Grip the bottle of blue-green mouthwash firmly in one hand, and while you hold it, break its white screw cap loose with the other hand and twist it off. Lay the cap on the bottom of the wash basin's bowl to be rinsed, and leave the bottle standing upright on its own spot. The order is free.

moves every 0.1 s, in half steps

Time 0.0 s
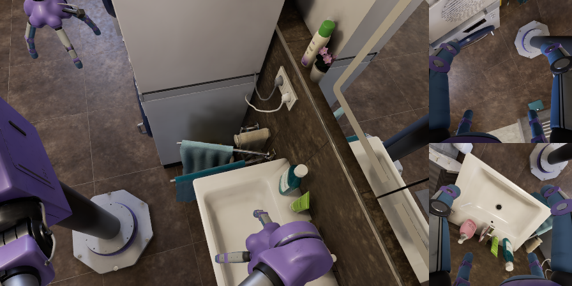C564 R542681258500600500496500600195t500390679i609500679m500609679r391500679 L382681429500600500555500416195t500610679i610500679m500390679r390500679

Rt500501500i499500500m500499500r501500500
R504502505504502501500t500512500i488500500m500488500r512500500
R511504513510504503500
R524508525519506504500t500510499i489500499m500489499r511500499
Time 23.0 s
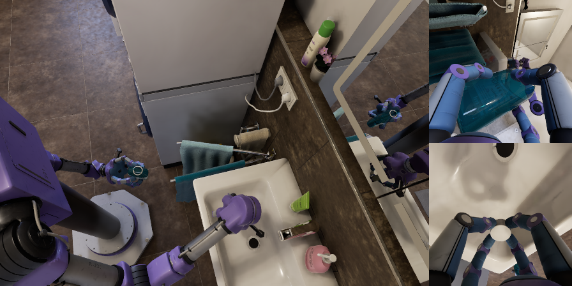C564 R536768299497599511400497499033t500475677i526500677m500528679r472500678 L428812355590459484478426564062t500541677i539504677m498459678r461492677

R541586463480552498500i465501477m498454466 Lt498472486
R523580475485536497500 Lt498472487
R508570486490518497500 Lt498472487
R502554494495506496500 Lt498472486
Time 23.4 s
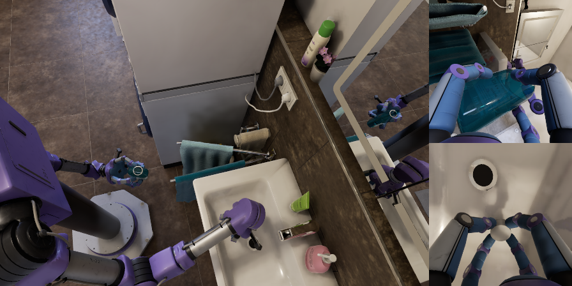C564 R543784292499600501404499528033t500475677i526500677m500528679r472500678 L428812355590459483478426564062t500541677i539504677m498459678r461492677

R498538499 Lt498472486
R497522500 Lt498472486
R496510502t500521488i471501482m497459471r535507478 Lt498472487
Rt500517491i476501487m497464476r529507483 Lt498472487
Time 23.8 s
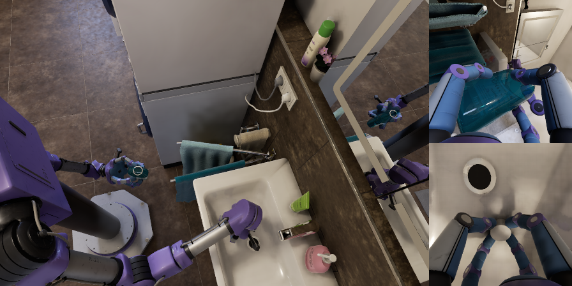C564 R543789292500600500404500528033t500475677i526500677m500528679r472500678 L428812355590459483478426564062t500541677i539504677m498459678r461492677

Lt498472486
Rm497462474 Lt498472486
R500502500 Lt498472486
R500504500 Lt498472487
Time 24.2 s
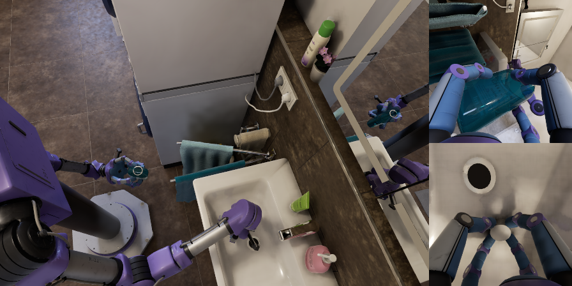C564 R542790292501600500404500528034t500474678i526500677m500528679r472500678 L428812355590459483478426564062t500541677i539504677m498459678r461492677

R500508500 Lt498472487
R500510500 Lt498472486
R500512500 Lt498472486
R500500500t500519490i474502486m496461473r531507482 L500500500t498472486
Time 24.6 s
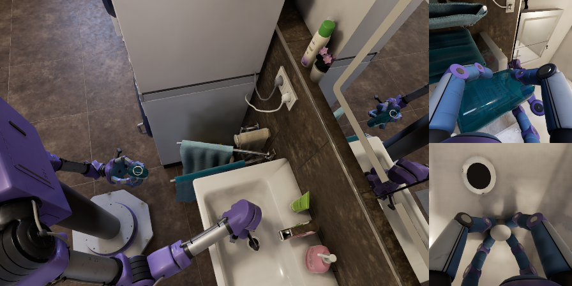C564 R542791292501600500404500528034t500474678i526500677m501528678r472500678 L428812355590459483478426564062t500541677i539504677m498459678r461492677

Rt500520488i472502484m496459471r533507480 Lt498472487
Lt498472487
Lt498472486
Lt498472486
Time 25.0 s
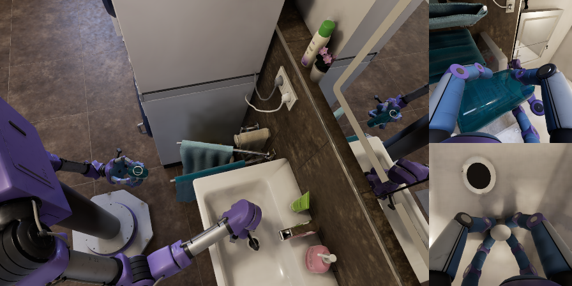C564 R542791292500600500404500528034t500474678i526500677m501528678r472500678 L428812355590459483478426564062t500541677i539504677m498459678r461492677

Rt500520489m496460473 Lt498472486
Rt500515492i480502489m497470482r524504487 Lt498472487
Rt500504498i494501497m499491496r507502497 Lt498472487
Rt500499500i501500500m500501500r499500500 Lt498472486
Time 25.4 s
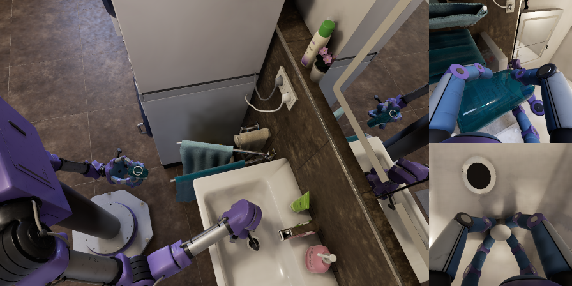C564 R542791292500600500404500528035t500474678i527500678m501528679r472500678 L428812355590459483478426564062t500541677i539504677m498459678r461492677

Rt500497500i503500500m500503500r497500500 Lt498472486
Rt500495500i505500500m500505500r495500500 Lt498472486
Rt500485500i514500500m499513499r486501500 Lt498472486
Rt500487501i512500501m499512500r488500501 Lt498472486
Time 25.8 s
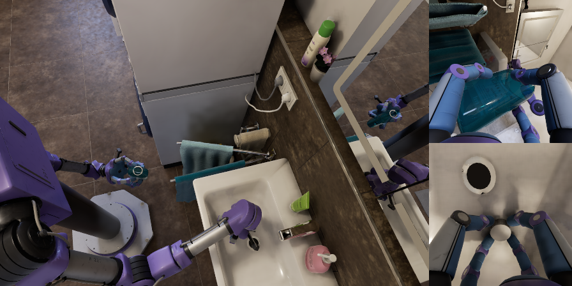C564 R542791292500600500404500528049t500466678i533500678m501535679r465500678 L428812355590459483478426564062t500541677i539504677m498459678r461492677

Rt500492500m499508500r493500500 Lt498472487
Rm500502500r498500500 Lt498472487
Lt498472486
R500498500 Lt498472486
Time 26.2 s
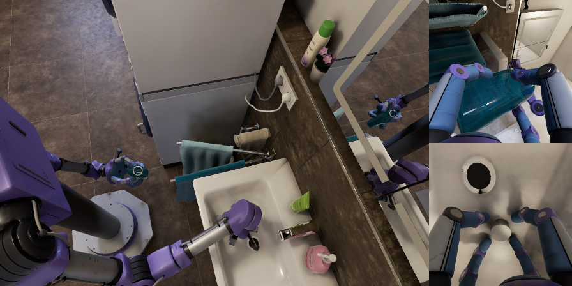C564 R542791292500600500404500528064t500458678i541500679m500542679r458500678 L428812355590459483478426564062t500541677i539504677m498459678r461492677

R500490500 Lt498472486
R500476500502502501500 Lt498472486
R496458505503504502500 Lt498472486
R490440510509508504500 Lt498472486
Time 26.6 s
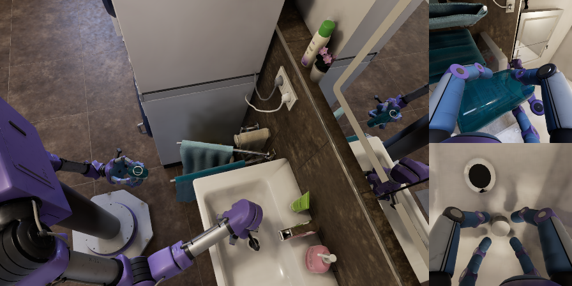C564 R542787292500600501404500529064t500458678i542500679m500542678r458500679 L428812355590459483478426564062t500541677i539504677m498459678r461492677

R480422518518514506500 Lt498472486
R468412521523520509500 Lt498472486
R451410526528524516500 Lt498472486
R435412532529528521500 Lt498472486
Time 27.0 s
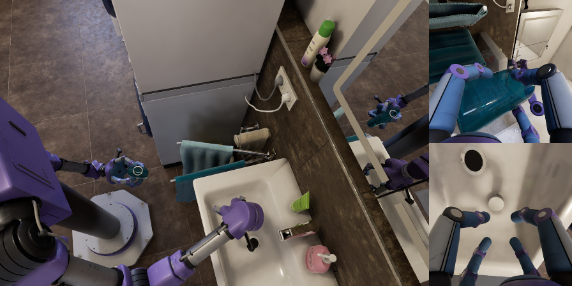C564 R535768298496598517409489541064t500458678i542500679m500542678r458500679 L428812355590459483478426564062t500541677i539504677m498459678r461492677

R418422532529530528500 Lt498472486
R405434532527528534500 Lt498472486
R396452531523528539500 Lt498472486
R389468531520528544500 Lt498472486
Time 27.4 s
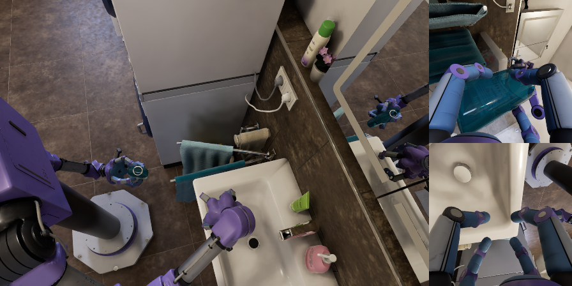C564 R516754305482591537425463554064t500458678i542500679m500542678r458500679 L428812355590459483479426564062t500541677i539504677m498459678r461492677

R382486530519526549500 Lt498472486
R380502529518526550500 Lt498472486
R383520529518526553500 Lt498472486
R386536531519526556500 Lt498472486
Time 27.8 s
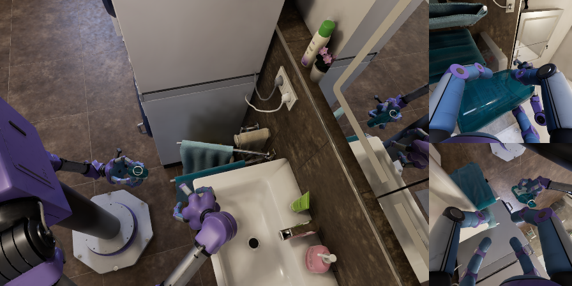C564 R490753312462576553454435560064t500458678i542500679m500542678r458500679 L428812355590459483478426564062t500541677i539504677m498459678r461492677

R392550530522526555500 Lt498472486
R398562528523528556500 Lt498472486
R405576522524532555500 Lt498472486
R411586520526534553500t500492500i508500500m500508500r492500500 Lt498472486
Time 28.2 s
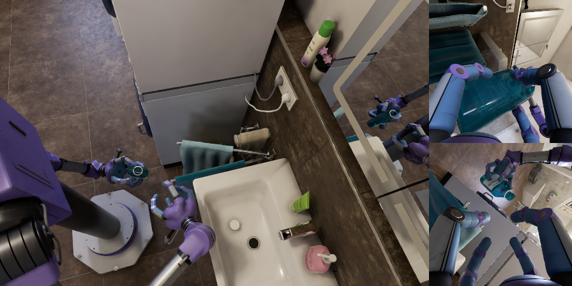C564 R468765319450548572495416553064t500458678i542500679m500542678r458500679 L428812355590459483479426564062t500541677i539504677m498459678r461492677

R415594515525538550500t500480500i520500500m500520500r480500500 Lt498472486
R419600513525540550500t500470500i531500500m500531500r470500500 Lt498472486
R419606510524542549500t500465500i536500500m500536500r464500500 Lt498472486
R419606513522544548500t500469500i534500500m500534500r466500500 Lt498472486
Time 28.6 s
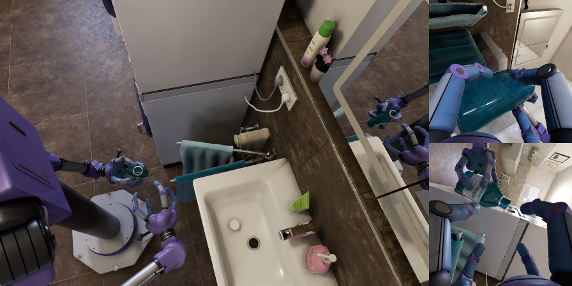C564 R451784323461515591540414531125t500427679i571500679m500571679r429500679 L428812355590459483478426564062t500541677i539504677m498459678r461492677

R419604513521546550500t500480500 Lt498472486
R419600516521546550500 Lt498472487
R422590525519544546500 Lt498472487
R430574535515538538500m500501500 Lt498472486
